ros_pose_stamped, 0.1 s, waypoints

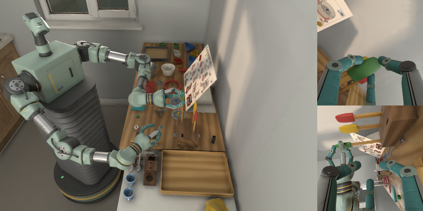R 652 59 125, 15 99 -3, -59 6 -80, 45, tips 0 -30 147, 26 15 146, -26 15 147. L 709 219 248, 88 47 8, -6 -6 100, 37, tips 0 27 147, 24 -11 146, -24 -11 146. Base. Camera 1027 -570 959, -37 64 -67, 87 50 0
right_pose: {position: {x: 0.6518, y: 0.0594, z: 0.1253}, orientation: {x: -0.664, y: 0.276, z: 0.169, w: 0.675}}
right_gripper: {position: 0.0449}
right_thumb: {thumb_x: 0.0000, thumb_y: -0.0304, thumb_z: 0.1467}
right_index: {index_x: 0.0264, index_y: 0.0152, index_z: 0.1463}
right_middle: {middle_x: -0.0264, middle_y: 0.0153, middle_z: 0.1468}
left_pose: {position: {x: 0.7090, y: 0.2193, z: 0.2476}, orientation: {x: 0.355, y: 0.578, z: 0.634, w: 0.373}}
left_gripper: {position: 0.0369}
left_thumb: {thumb_x: 0.0000, thumb_y: 0.0273, thumb_z: 0.1469}
left_index: {index_x: 0.0236, index_y: -0.0108, index_z: 0.1455}
left_middle: {middle_x: -0.0236, middle_y: -0.0113, middle_z: 0.1456}
base: {forward: 0.0000, left: 0.0000, turn_left: 0.000}

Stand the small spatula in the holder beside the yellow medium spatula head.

right_pose: {position: {x: 0.6513, y: 0.0590, z: 0.1253}, orientation: {x: -0.664, y: 0.276, z: 0.166, w: 0.674}}
right_gripper: {position: 0.0451}
right_thumb: {thumb_x: 0.0000, thumb_y: -0.0298, thumb_z: 0.1468}
right_index: {index_x: 0.0252, index_y: 0.0137, index_z: 0.1456}
right_middle: {middle_x: -0.0266, middle_y: 0.0153, middle_z: 0.1467}
left_pose: {position: {x: 0.7105, y: 0.2259, z: 0.2381}, orientation: {x: 0.353, y: 0.575, z: 0.636, w: 0.374}}
left_gripper: {position: 0.0207}
left_thumb: {thumb_x: 0.0000, thumb_y: 0.0204, thumb_z: 0.1448}
left_index: {index_x: 0.0124, index_y: -0.0061, index_z: 0.1415}
left_middle: {middle_x: -0.0124, middle_y: -0.0059, middle_z: 0.1414}
base: {forward: 0.0000, left: -0.0002, turn_left: 0.001}
